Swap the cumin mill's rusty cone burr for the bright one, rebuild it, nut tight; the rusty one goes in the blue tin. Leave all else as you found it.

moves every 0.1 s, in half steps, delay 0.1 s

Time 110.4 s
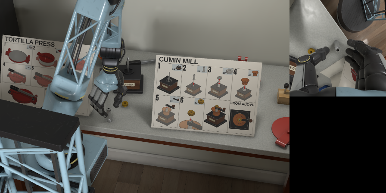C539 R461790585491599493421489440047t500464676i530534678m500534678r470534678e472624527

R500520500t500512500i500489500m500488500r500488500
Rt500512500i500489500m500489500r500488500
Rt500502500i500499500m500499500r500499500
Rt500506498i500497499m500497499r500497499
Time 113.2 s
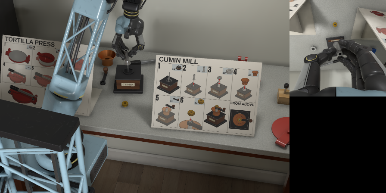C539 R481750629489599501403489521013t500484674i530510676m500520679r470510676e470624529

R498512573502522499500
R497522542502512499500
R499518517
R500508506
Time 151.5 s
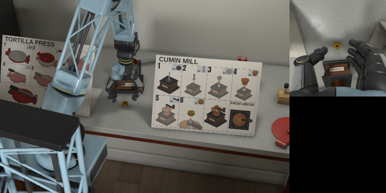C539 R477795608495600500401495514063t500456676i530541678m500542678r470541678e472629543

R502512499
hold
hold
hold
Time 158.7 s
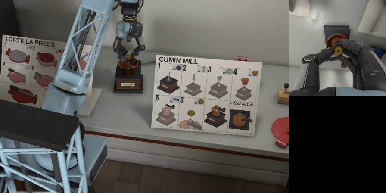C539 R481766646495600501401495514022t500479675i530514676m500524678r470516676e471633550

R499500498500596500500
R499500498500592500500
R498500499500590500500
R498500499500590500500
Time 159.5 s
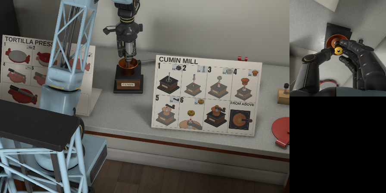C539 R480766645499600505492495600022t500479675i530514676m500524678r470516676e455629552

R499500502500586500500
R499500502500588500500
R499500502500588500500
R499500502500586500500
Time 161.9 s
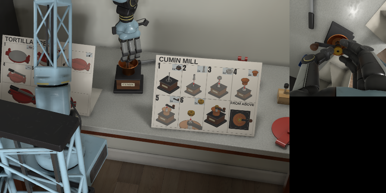C539 R480767646500600500540500408025t500476676i530514676m500525678r470516676e429633565

R501500498500410500500t500498499i500504500m500503500r500504500
R499500498500406500500t500495500i500509501m500505500r500508501
R499500498500406500500t500494500i500510501m500504500r500508501
R500500500500406500500i500509501m500502500r500507501
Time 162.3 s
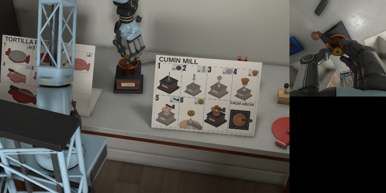C539 R480767646500600500585500447031t500474675i530519677m500527678r470520676e435631562

R500498500500406500500t500498500i500505501m500499500r500504501
R500498500500406500500r500503501
R500500500500408500500
R500500500500408500500i500501500
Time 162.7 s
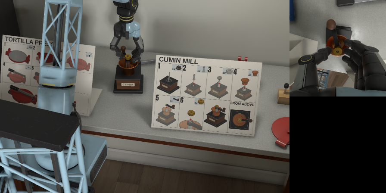C539 R480767646500600500599500513036t500469675i530527678m500529678r470527678e441631560

R500500500500406500500
R500498500500406500500
R500500500500408500500
R500500500500408500500
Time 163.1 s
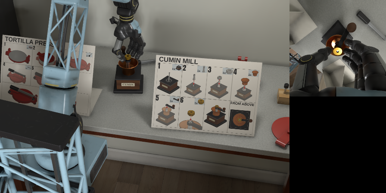C539 R480767646500600500568500573036t500469675i530528678m500528678r470528678e447630558

R499500498500406500500
R501500498500406500500
R500500500500408500500
R500500500500408500500
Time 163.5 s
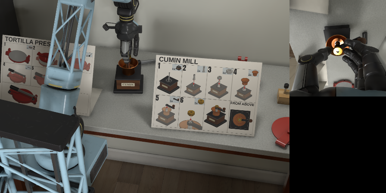C539 R480767646500600500506500600036t500469675i530528678m500528678r470528678e453630556

R500500500500406500500
R500498500500406500500
R500500500500408500500
R500500500500408500500
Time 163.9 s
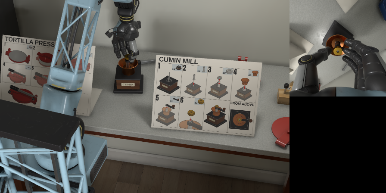C539 R480767646500600500441500581036t500469675i530528678m500528678r470528678e459631554

R502500499500408500500
R502500499500406500500
R500500500500406500500
R500500500500406500500
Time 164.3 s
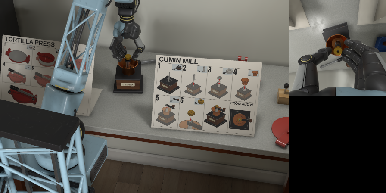C539 R480767646500600500406500534036t500469675i530528678m500528678r470528678e466632552

R500500500502406499500
R500500500502406499500
R500500500500404500500
R500500500499404498500
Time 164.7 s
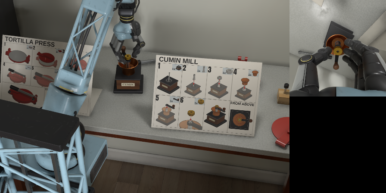C539 R480767646500600500409500458036t500469675i530528678m500528678r470528678e473633550

R502500499500410500500
R499500498500442500500
hold
hold
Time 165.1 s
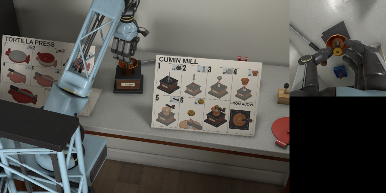C539 R481767646500600500449500414036t500469675i530528678m500528678r470528678e480636548

hold
Ri500499500m500499500r500499500
Rt500504500i500495500m500495500r500495500
Rt500508500i500492500m500492500r500492500
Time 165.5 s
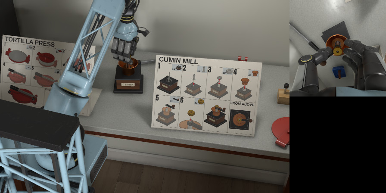C539 R480767646500600500450500413035t500469675i530528678m500528678r470528678e480636548

R498498501500502500500t500510500i500494500m500491500r500496500
Rt500504500i500495500m500496500r500495500
R500500500500502500500t500499500i500501500m500499500r500500501
Rt500503499i500499500m500497499r500498500
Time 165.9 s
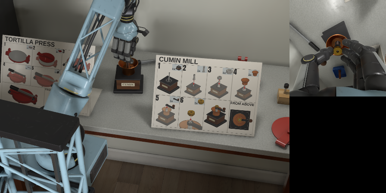C539 R480767646500600500449500414024t500475676i530521678m500523678r470522678e480636548

R500500500500508500500t500508497i500497499m500495498r500497499
R498500501500540500500t500511496i500495498m500493498r500495498
R498500501500576500500
R498500501500594500500t500510497i500496499m500492498r500496499
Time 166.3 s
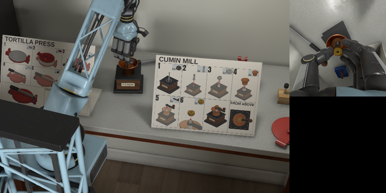C539 R480767646500600500439500421023t500476675i530519677m500522678r470519677e478635549

R500498500500598500500
R500498500500598500500
R498500499500598500500m500490497
R498500499500596500500t500510497i500499500r500499500
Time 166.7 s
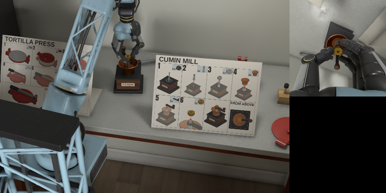C539 R480767646500600500402500479022t500477675i530515676m500523679r470515676e471633551

R498498501500596500500
R498498501500594500500
R498500501500594500500
R498500501500594500500
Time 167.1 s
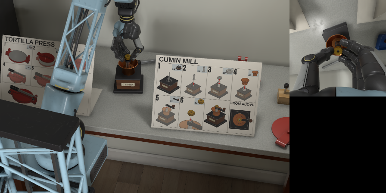C539 R480767646500600500412500547022t500477675i530514676m500523679r470514676e463631553

R498500501500592500500
R499500502500592500500
R499500502500594500500
R499500502500594500500
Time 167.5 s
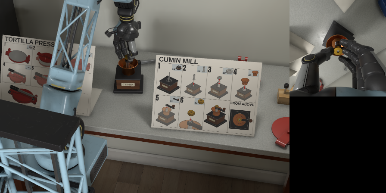C539 R480767646500600500462500592022t500478675i530514676m500523679r470514676e457631555

R499500502500592500500
R499500502500592500500
R501500502500594500500
R501500502500594500500
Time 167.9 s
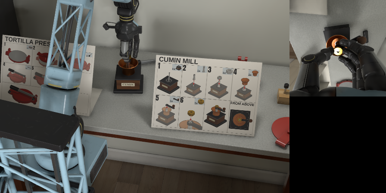C539 R480767646500600500529500596022t500477675i530514676m500523679r470514676e451630557

R501500502500592500500
R501500502500592500500
R501500502500594500500
R501500502500594500500
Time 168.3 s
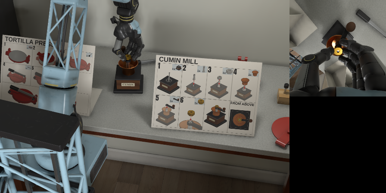C539 R480767646500600500583500556022t500478675i530514676m500523679r470514676e445630559

R501500502500592500500
R502500499500592500500
R502500499500594500500i500499500m500488497r500499500
R502500499500594500500
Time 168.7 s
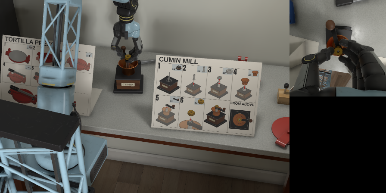C539 R480767646500600500600500499022t500478675i530514676m500523679r470514676e439631561

R502500499500594500500
R500500500500594500500
R500500500500596500500
R499500498498584501500e478506510
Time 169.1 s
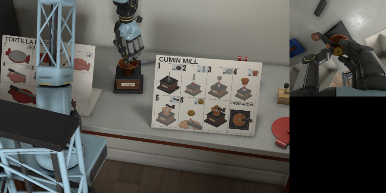C539 R480767646500600501571500429022t500478675i530513676m500523679r470513676e432632564

R499500498498548501500
R501500498500516500500
hold
R499500498
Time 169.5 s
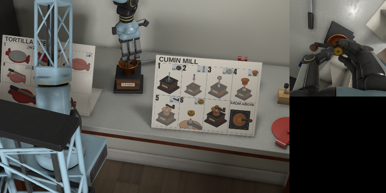C539 R480767646500600500537500407022t500478675i530513676m500523679r470513676e429633565

Rt500507498m500492498
Rt500502500m500498500
R499502498500486500500t500499500m500501500
R499502498500452500500i500501500r500501500
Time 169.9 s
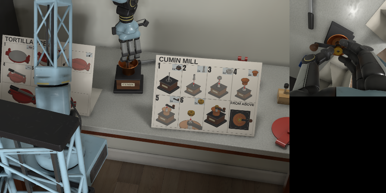C539 R480767646500600500537500407023t500477676i530513676m500523679r470513676e429633565

R500502500500422500500t500499499i500502500r500502500
R502500499500408500500m500501499
R502498499500406500500t500497499i500505500m500504499r500505500
R500498500500406500500t500492500i500511501m500506499r500511501
